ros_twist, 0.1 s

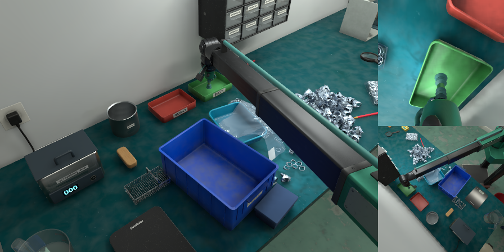R 1009 506 34, 0 0 -100, 12 99 0, 0. Camera -62 425 798, 73 12 -68, 13 -99 -4

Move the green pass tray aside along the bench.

twist: {linear: {x: 0.001, y: 0.002, z: -0.075}, angular: {x: 0.00, y: 0.00, z: 0.00}}
gripper: {position: 0.000}
